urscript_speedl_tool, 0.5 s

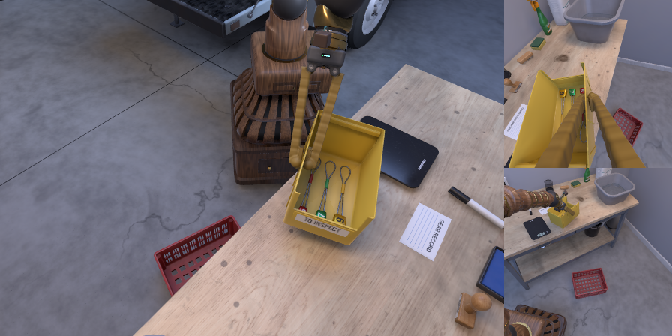R 112 536 456, -17 79 -59, -97 -1 26, 2. Camera 1587, 1 78 63, 100 -1 0

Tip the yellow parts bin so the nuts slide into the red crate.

speedl(in_tool([0.027, 0.043, -0.070, 0.00, 0.00, 0.00]), a=5)
rq_move(255)
